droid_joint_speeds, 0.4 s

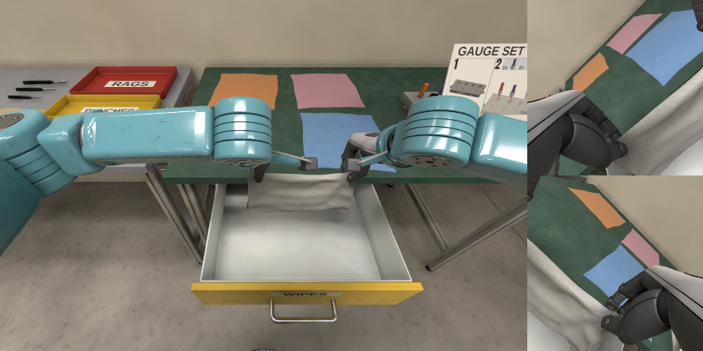R joints 84 52 -75 130 49 -87 73, 481 -186 948, 0 0 -100, 100 1 0, 0, tips 18 43 122, 24 56 125, 4 52 124. L joints 90 17 -83 113 46 -99 90, 482 10 948, 0 0 -100, -100 -1 0, 0, tips 14 -42 123, 16 -56 125, 4 -55 124. Torso joints 258. Base. Head 0 49. Camera 166 0 1310, 66 0 -75, 0 -100 0

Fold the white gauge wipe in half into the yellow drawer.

[0.00, 0.00, 0.00, 0.00, 0.00, 0.00, 0.00, 1.00, 0.000, 0.000, 0.000, 0.000, 0.000, 0.000, 0.000, 0.000, 0.000, 0.00, 0.00, 0.00, 0.00, 0.00, 0.00, 0.00, 1.00, 0.000, 0.000, 0.000, 0.000, 0.000, 0.000, 0.000, 0.000, 0.000, 0.000, 0.000, 0.000, 0.000, 0.00, 0.00]
